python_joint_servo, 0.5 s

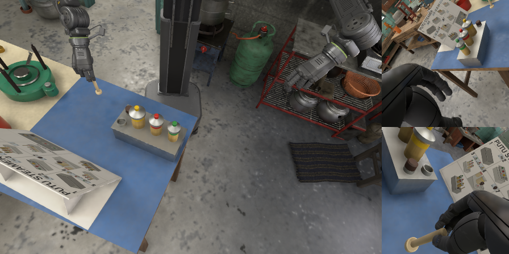R joints 79 82 -112 114 42 -31 49, 451 -355 158, 0 0 -100, 98 18 0, 5, tips 14 29 104, 20 48 105, 6 46 106, -8 34 50, -18 34 45. L joints 93 52 -93 62 123 -71 -60, 605 319 347, 0 1 -100, -42 91 1, 32, tips 13 -17 105, 20 -62 105, 5 -62 105, -8 -34 56, -18 -33 50. Torso joints 829. Base. Camera 1053 -87 805, -52 14 -84, 4 99 14
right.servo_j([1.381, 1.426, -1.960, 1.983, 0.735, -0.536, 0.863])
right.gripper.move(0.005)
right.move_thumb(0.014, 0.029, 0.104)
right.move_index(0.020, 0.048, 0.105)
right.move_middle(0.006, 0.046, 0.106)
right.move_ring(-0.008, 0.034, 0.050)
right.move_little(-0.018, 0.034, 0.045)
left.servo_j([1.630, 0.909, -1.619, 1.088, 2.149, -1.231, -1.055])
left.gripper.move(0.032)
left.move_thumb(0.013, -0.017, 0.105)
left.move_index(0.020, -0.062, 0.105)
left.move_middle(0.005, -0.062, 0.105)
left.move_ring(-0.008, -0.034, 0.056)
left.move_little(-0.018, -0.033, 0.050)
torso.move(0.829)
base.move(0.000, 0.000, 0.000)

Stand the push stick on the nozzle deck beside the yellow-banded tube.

right.servo_j([1.510, 1.037, -1.910, 1.761, 0.925, -0.699, 0.899])
right.gripper.move(0.000)
right.move_thumb(0.013, 0.037, 0.102)
right.move_index(0.019, 0.045, 0.104)
right.move_middle(0.006, 0.043, 0.104)
right.move_ring(-0.008, 0.035, 0.049)
right.move_little(-0.018, 0.035, 0.044)
left.servo_j([1.624, 0.912, -1.620, 1.093, 2.149, -1.225, -1.057])
torso.move(0.833)
